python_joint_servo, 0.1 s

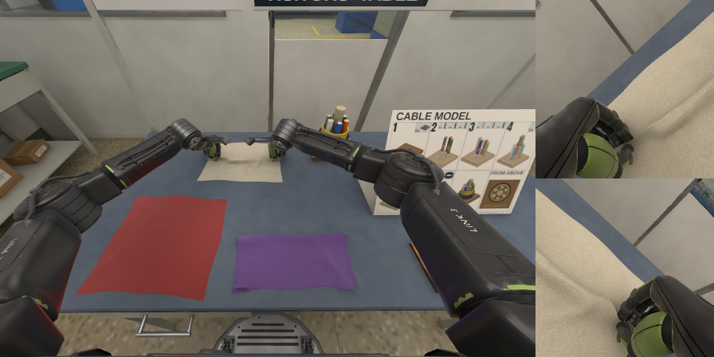R joints 77 12 -87 62 48 -58 55, 655 -21 812, 3 0 -100, 99 12 3, 0, tips 16 46 119, 21 59 123, 4 62 123, -13 61 121, -28 63 110. L joints 67 34 -71 72 48 -57 37, 657 200 813, 4 0 -100, -99 9 -4, 0, tips 16 -45 120, 20 -59 123, 4 -62 123, -13 -61 122, -28 -63 109. Torso joints 353. Base. Head 0 48. Camera 102 1 1320, 67 0 -74, 0 -100 0
right.servo_j([1.341, 0.202, -1.520, 1.087, 0.832, -1.019, 0.954])
right.gripper.move(0.000)
right.move_thumb(0.016, 0.046, 0.119)
right.move_index(0.021, 0.059, 0.123)
right.move_middle(0.004, 0.062, 0.123)
right.move_ring(-0.013, 0.061, 0.121)
right.move_little(-0.028, 0.063, 0.110)
left.servo_j([1.177, 0.588, -1.234, 1.265, 0.838, -0.995, 0.645])
left.gripper.move(0.000)
left.move_thumb(0.016, -0.045, 0.120)
left.move_index(0.020, -0.059, 0.123)
left.move_middle(0.004, -0.062, 0.123)
left.move_ring(-0.013, -0.061, 0.122)
left.move_little(-0.028, -0.063, 0.109)
torso.move(0.353)
base.move(0.000, 0.000, 0.000)
head.move(0.001, 0.837)

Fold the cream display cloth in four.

right.servo_j([1.336, 0.212, -1.524, 1.105, 0.820, -1.019, 0.965])
right.move_thumb(0.017, 0.053, 0.116)
right.move_index(0.021, 0.054, 0.122)
right.move_middle(0.004, 0.060, 0.123)
right.move_little(-0.028, 0.063, 0.109)
left.servo_j([1.170, 0.595, -1.237, 1.277, 0.828, -0.996, 0.651])
left.move_thumb(0.017, -0.053, 0.117)
left.move_index(0.021, -0.053, 0.122)
left.move_middle(0.004, -0.060, 0.123)
left.move_ring(-0.013, -0.060, 0.122)
left.move_little(-0.028, -0.062, 0.109)
